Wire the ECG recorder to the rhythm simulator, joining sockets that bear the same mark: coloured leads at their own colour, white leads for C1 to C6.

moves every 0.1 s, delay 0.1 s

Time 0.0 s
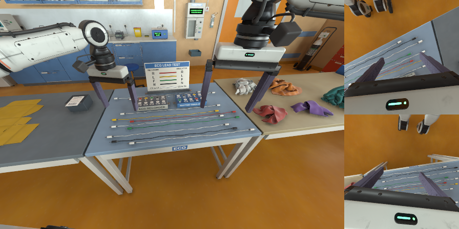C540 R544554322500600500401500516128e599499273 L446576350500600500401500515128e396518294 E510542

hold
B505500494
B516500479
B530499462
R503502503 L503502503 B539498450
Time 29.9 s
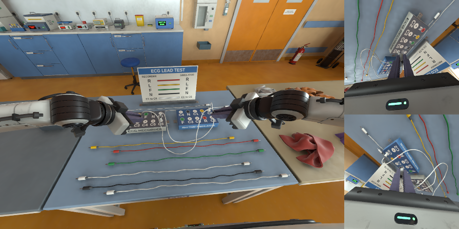C544 R548591347464570562433527431011e633531263 L468590339531572562428475565012e379532265 E496546

R482495525503508517500e494503513 L514494529506493484500e502513504
R483494525503508517500 L513495528505493484500
R485495522502507515500 L511495525504495486500
R488496518502506512500 L509496520504496489500
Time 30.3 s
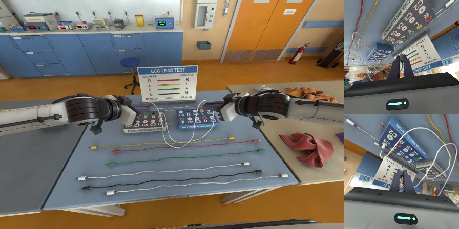C544 R540589357456558569421511440011e630533269 L473588351540559570418488556012e381538268 E496546

R493497510 L505497512503497493500
R498499503
R500500500500500500500
hold
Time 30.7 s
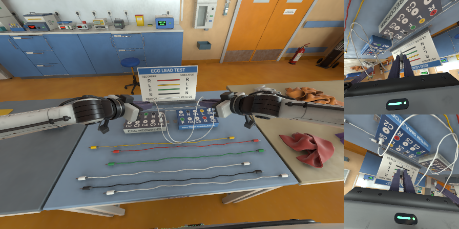C544 R538588360455555571418507442011e629535271 L475587355542554573416492554012e382541268 E496546

hold
hold
hold
R501512503497500500500 L500514503496500500500
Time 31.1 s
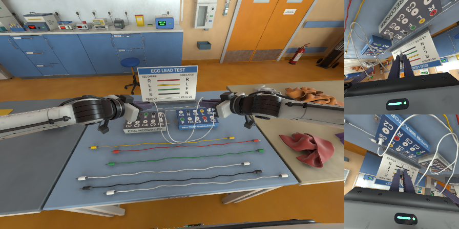C544 R538589360455555571419507442011e629535271 L475587355541554573416492554012e382541268 E496546

R501525507493500500500 L500529506493500500500
R500535508491500500500 L500539507492500500500
R500539506492500499500 L499542506492500499500e510509509
R500534504495500499500 L499536503494499499500e507508506
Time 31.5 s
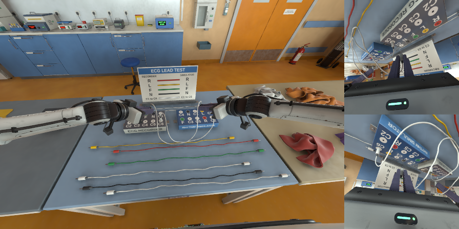C545 R539602363455563564419501442011e625537276 L475602357542562566416499554012e385544272 E496546

R501527501 L499528501
R500519500 L499520500
R500513500500501500500 L500514499
R500510499 L500509500
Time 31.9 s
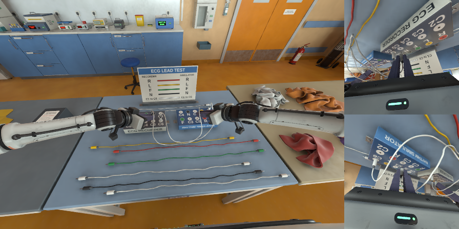C544 R539612363456564563418500442011e624541278 L474612357542564565416500554012e387549272 E496546

R500509500 L500508500
R500508500 L500508500
R501508499 L499508499
R501507500 L499508500
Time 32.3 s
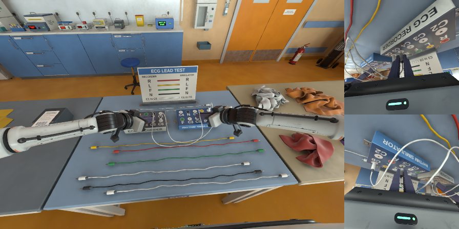C544 R539615364455563563418500442011e623544278 L474615358542563566416500554012e387551272 E496546

L499507500499500501500
hold
hold
R501507499499500499500 L499508499498500501500
R501511499498500499500 L499512499
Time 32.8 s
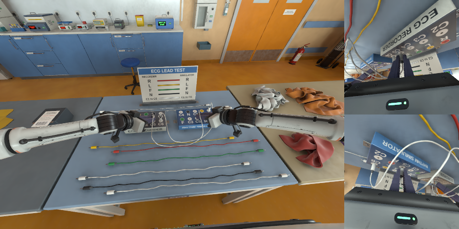C544 R538615364455563563418500442011e623544278 L474616358542563566416500554012e387551272 E496546

R502515499 L499516499497500502500
R502518499497500498500 L499518499
L499518499
R502512499 L498513498
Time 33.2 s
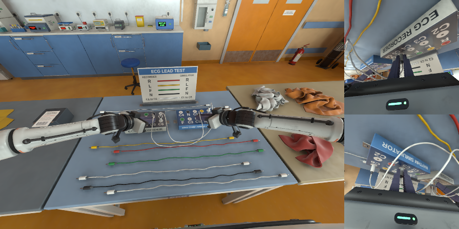C544 R538617364455563563419500442011e623545279 L475617358542563565416499554012e388552273 E496546

R501506499498501499500e500495502 L499507499497499501500
R501499500499501500500e500495501 L499500500498499500500
R501498500 L499499500499500500500
hold
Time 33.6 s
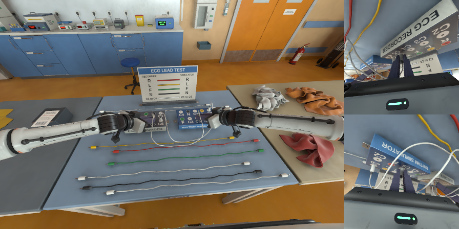C545 R538617363455564563418500442011e623544278 L475617357542563565416500554012e388552272 E496546

hold
R501498500500500500513 L499499500500500501513
hold
hold
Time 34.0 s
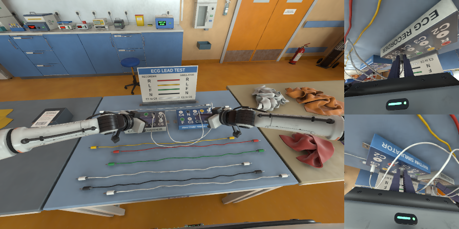C545 R538617363455564563418499442019e623543278 L474617358542564565416500554012e388551272 E496546

hold
hold
hold
R501496499 L500496498
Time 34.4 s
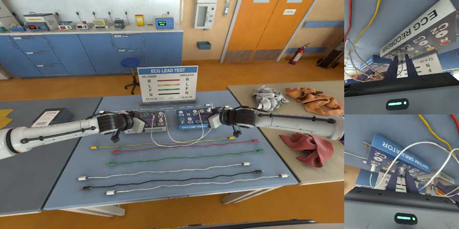C544 R539616364456564563418500442024e623543278 L474617358541564565416499554025e388551272 E496546

R502488497 L499488496
R503479495499499498500 L497479495499501501500
R504472494498497495500 L497472495498502504500
R505465494497496493500 L496465493496503507500e498463505
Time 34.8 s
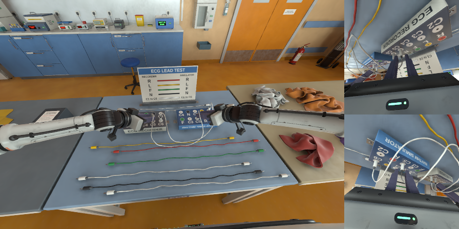C544 R540608362457566561419502441024e625537277 L473608356541566564417498555025e386545272 E496546

R507459492495495490500 L494459491494504509500
R510461489494493488500 L493461488493506511500
R515471486493492486500 L491471484492507513500
R519482485493492485500 L490482483491507514500
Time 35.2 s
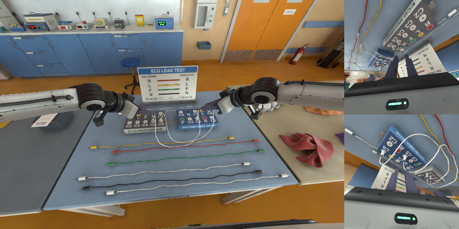C544 R545592357464578552426510433024e626525275 L470592351534577554422491562025e386528273 E496546

R521490485493492485500 L489490482490507514500
R523495485492492485500 L487495481491507514500
R524499485492492485500 L487498481491508514500
R524501485493491485500e497488500 L487501480491507515500
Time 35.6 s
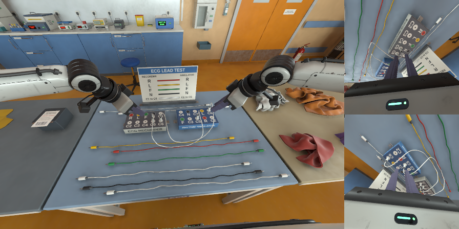C544 R555589350477589539439518423024e626520274 L464589342521590539433484572025e388521274 E496546

R525503485493492485500e497489501 L487503480491507515500e511486506
R526504484493492484500 L486504480491507514500e510487506
R527506483493492484500 L485504480491507514500e509491506
R528506483493492485500 L484506479491507514500e510492506
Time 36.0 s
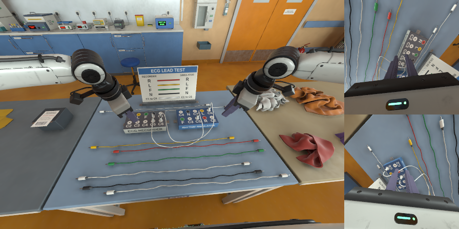C544 R566590343494596528454522414024e625516274 L458591333504597525445481581025e392516277 E496546

R530507483493492485500 L484507478492507514500
R531508482493492485500 L484508477492507514500
R532509481493492485500 L483509476491506514500
R534510480493492485500 L482510475491506514500
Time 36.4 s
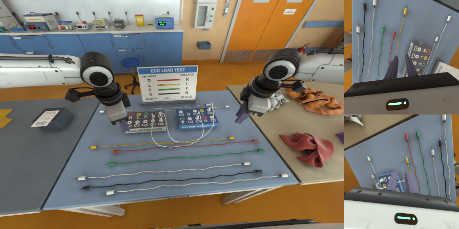C544 R580594335513597518470521407024e626516273 L451594323486598513458482589025e396513279 E496546

R535511480493492485500 L481511474492507514500
R536513479493493484500 L481513473492507514500
R536515478493493484500 L481514473491507515500
R535516479493492485500e505511496 L481516474491507515500e513501510
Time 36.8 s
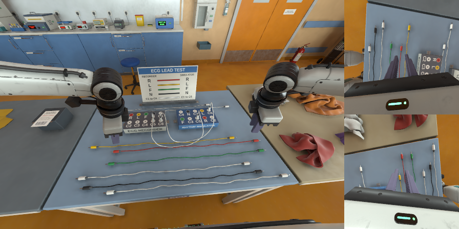C544 R596599326534593511486517402024e628518270 L443599311466594504471486595025e399514282 E496546

R534517481492492485500e505516497 L482517476491507514500e515503511
R529519484493492485500e501515502 L484519479491507514500
R523522487493492485500 L487522483491507514500
R516524492493492486500 L491524489492506513500
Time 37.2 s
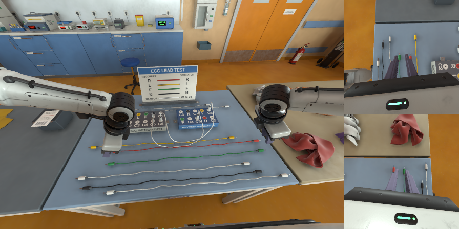C544 R609607319553585507502507400024e628524271 L435607302446584496484494599025e407517287 E496546

R508526497494493487500 L495525496493506512500
R503522499496495490500e488511520 L497522499495504508500
R501513500e495512508 L499514500498502503500
R500506500e501507500 L500506500
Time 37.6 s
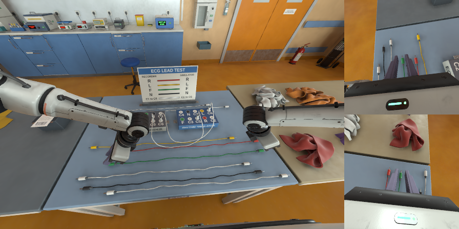C545 R611617318564576506510500400024e623529279 L434617301436576494490500600025e415525293 E496546

L500502499500500500500
hold
L501500500
hold
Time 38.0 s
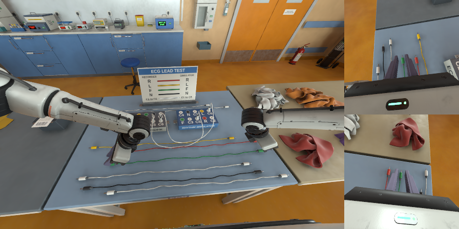C544 R611618318564577506510500400024e623530278 L434618301436576494490500600025e416525293 E496546

R499505499 L500505500
R499515499 L500515501
R499521500500501500500 L500521501500499499500
R499520500 L500521500
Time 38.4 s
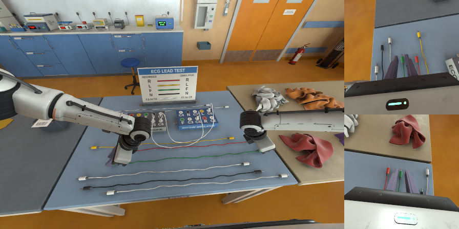C544 R611624318564577506509500400024e622533280 L434623301436577493490500599025e416529293 E496546

R499516500 L500517500
R500513500 L500513500
R500508500 L500508500
hold
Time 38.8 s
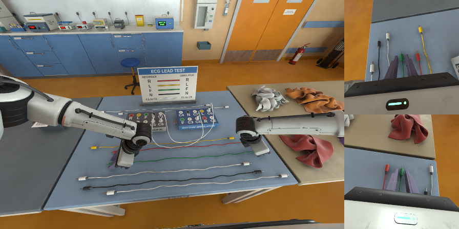C544 R610629318564577505508500400024e621535282 L434629301436577493489500599025e418533294 E496546

hold
R500501500500500500476 L500501500501500500476
hold
hold
hold
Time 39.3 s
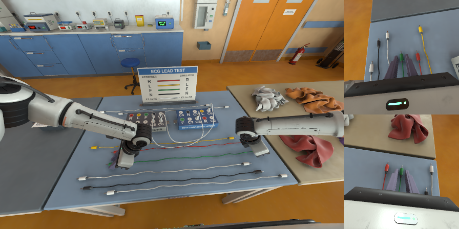C544 R610629318564576506508500400014e620535282 L434629301436577493489500599012e418533294 E496546

R500501501
hold
hold
hold
R487495502502500504500 L490494503502500497500
